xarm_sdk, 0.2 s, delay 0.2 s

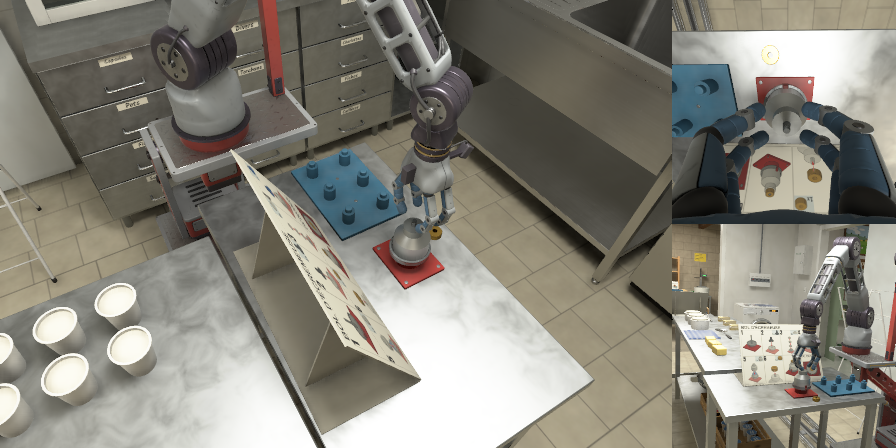R 689 248 993, 1 -1 -100, 100 3 1, 40, tips 19 -28 147, 18 28 146, -18 27 146, -18 -27 146. Base. Camera 1151 -187 1657, -58 32 -75, 49 87 -1
arm.set_servo_cartesian([689.4, 247.7, 992.5, 179.7, 0.7, 91.5])
arm.set_gripper_position(266)
arm.move_thumb(18.7, -27.7, 146.5)
arm.move_index(18.4, 27.8, 146.4)
arm.move_middle(-18.4, 26.7, 146.2)
arm.move_ring(-18.4, -26.9, 146.2)
base.move(0.0, 0.0, 0.0)

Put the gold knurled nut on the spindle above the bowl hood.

arm.set_servo_cartesian([667.3, 316.9, 946.1, 179.6, -0.2, 92.2])
arm.set_gripper_position(241)
arm.move_thumb(18.7, -25.8, 146.2)
arm.move_index(18.4, 25.8, 146.1)
arm.move_middle(-18.4, 25.5, 146.1)
arm.move_ring(-18.4, -26.1, 147.0)
base.move(-0.1, -0.1, 0.0)
